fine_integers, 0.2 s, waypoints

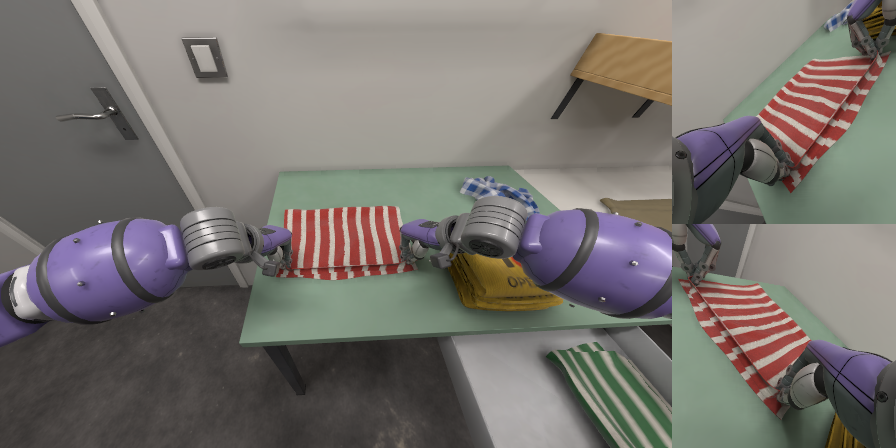R 496 -168 824, -1 0 -100, 91 42 -1, 0, tips 14 46 123, 22 50 126, 6 51 127, -12 47 122. L 481 120 823, -1 0 -100, -95 32 1, 0, tips 14 -49 123, 22 -53 126, 2 -48 126, -12 -47 122. Base. Head 0 45. Camera 186 0 1250, 71 0 -71, 0 -100 0
49595,-16811,82424,-16891,-26416,116,0,1380,4618,12342,2243,5033,12572,591,5115,12705,-1216,4721,12176,48055,11986,82325,18260,-25439,-124,0,1351,-4881,12272,2230,-5255,12631,249,-4787,12598,-1245,-4669,12206,0,0,0,-15,7838

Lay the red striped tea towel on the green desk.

49490,-16964,82232,-17274,-26624,-862,0,1923,7777,10566,1858,2834,11484,482,3658,11894,-1216,4743,12175,47863,12163,82228,18641,-25718,726,0,1931,-7807,10588,1861,-2868,11435,573,-3608,11876,-1243,-4755,12205,-4,1,0,-16,7834
